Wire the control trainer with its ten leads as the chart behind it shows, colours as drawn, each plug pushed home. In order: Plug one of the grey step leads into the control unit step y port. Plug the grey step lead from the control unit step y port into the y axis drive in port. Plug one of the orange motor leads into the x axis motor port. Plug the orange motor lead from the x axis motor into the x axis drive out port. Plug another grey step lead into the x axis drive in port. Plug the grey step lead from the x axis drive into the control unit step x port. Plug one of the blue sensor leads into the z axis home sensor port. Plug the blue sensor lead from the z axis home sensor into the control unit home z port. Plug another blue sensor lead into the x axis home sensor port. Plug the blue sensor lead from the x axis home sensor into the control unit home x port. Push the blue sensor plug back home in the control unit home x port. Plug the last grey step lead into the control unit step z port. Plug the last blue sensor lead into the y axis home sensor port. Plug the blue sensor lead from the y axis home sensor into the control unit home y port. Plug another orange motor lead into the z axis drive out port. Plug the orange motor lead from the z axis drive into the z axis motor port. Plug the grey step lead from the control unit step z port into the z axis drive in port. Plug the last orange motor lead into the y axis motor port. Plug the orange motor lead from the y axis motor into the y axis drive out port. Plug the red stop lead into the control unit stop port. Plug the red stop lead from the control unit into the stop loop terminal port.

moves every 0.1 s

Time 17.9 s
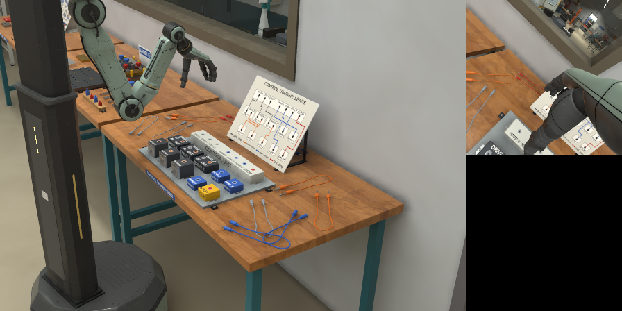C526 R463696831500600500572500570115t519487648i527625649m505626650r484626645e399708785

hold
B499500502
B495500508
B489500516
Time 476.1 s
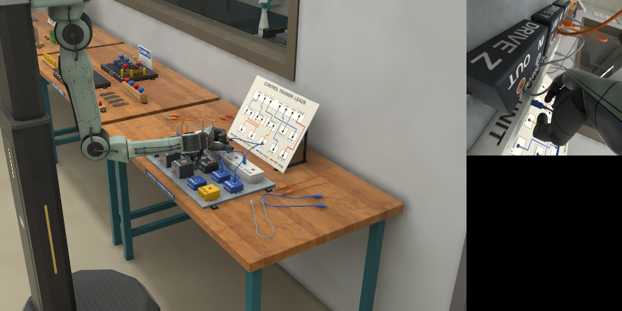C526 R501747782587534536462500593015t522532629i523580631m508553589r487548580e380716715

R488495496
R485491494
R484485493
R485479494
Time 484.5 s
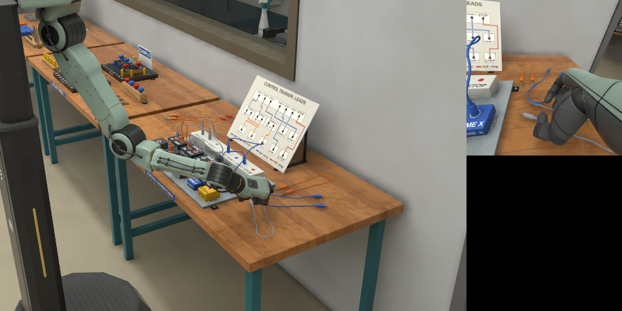C526 R522757692500585553599491514013t522533629i523580631m508552590r487548580e415701687

R500502501
R500501501500500500500
hold
hold
hold
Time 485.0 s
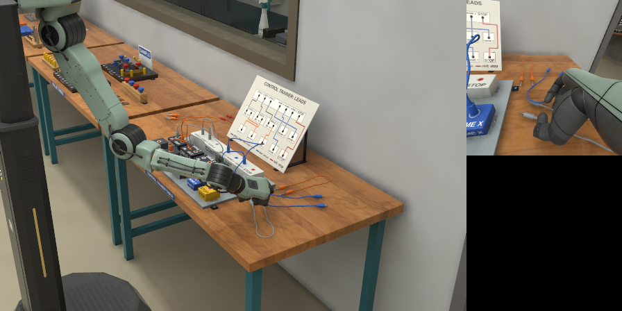C526 R522758692500585553599491514013t522533629i523580631m508552590r487548580e415701687

R499503503t500503500i501496500
R498506506t500501499i500498499m500500499
R498511510500501500500t500506498i501494498m500500497r500500498
R498514513t500501500i500498500m500501500r500499500
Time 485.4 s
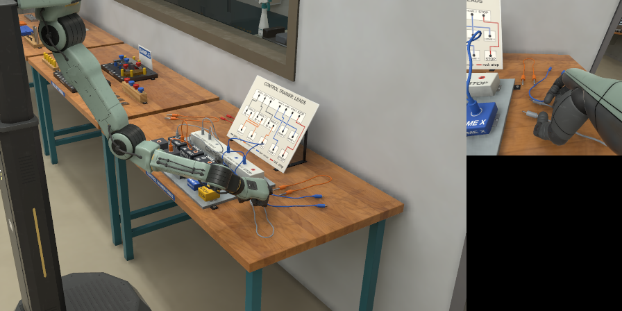C526 R522761694500585553599491513009t522536628i524576630m508552589r487548579e414702688

R498515513500501500500t500501500i500498500m500500501r500500499
R498513511t501505498i501495498m500500498r500501498
R499511506t500500501i500501501m500500501r500500501
R499509502t500499501
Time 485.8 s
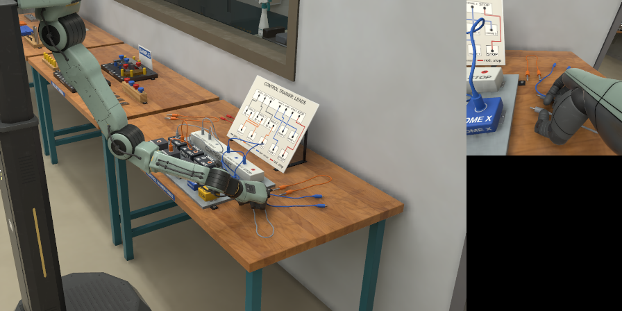C526 R521766699501585553599491512003t523540627i524572629m508552588r487549578e413703690

R498506500m500500502r500500502
R497506500
R496505500
R496505500i499500500
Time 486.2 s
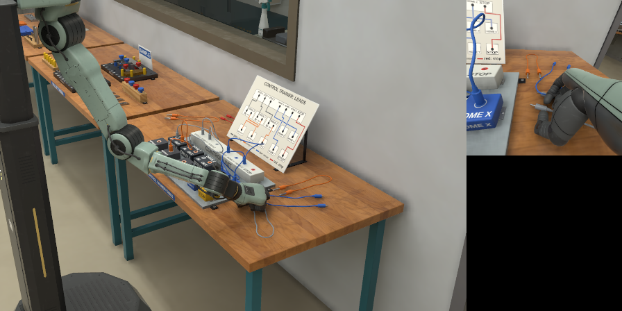C526 R520768699502585553599490512007t522537629i524576631m508553590r487549580e413703690

hold
hold
hold
hold
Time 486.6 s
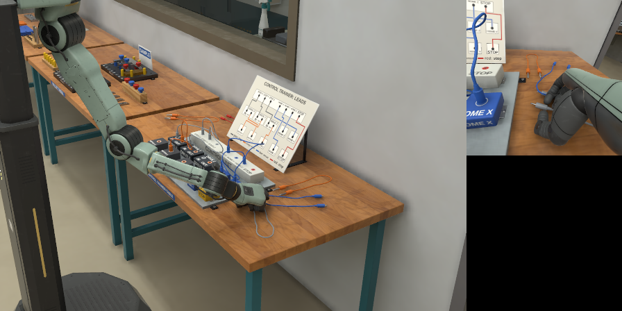C526 R520768699502585553599490512007t523537628i524576630m508553590r487549580e412703691

hold
hold
Rt499499500
Ri499500500
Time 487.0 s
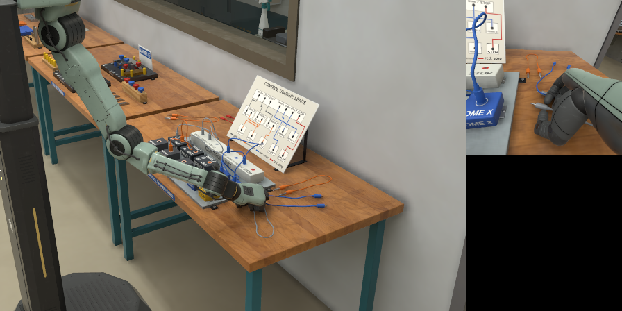C526 R520768699502585553599490512007t523537628i524576630m508552590r487549580e412703691

Rt499500500i500499500
Rt500504500i501495500
hold
Ri500496501
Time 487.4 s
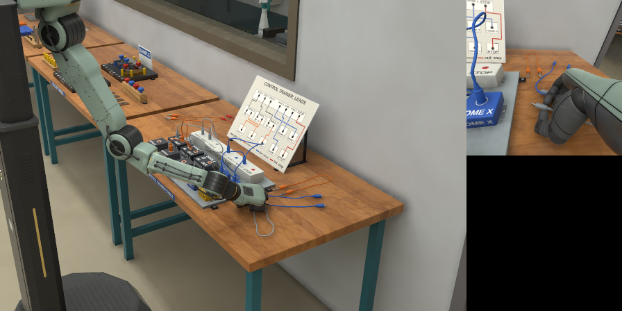C526 R520768699502585553599491512003t523540628i524572630m508552590r487549580e412703691

Ri500495500
Rt499501501i500501500
Rt499502501
Rt499503501
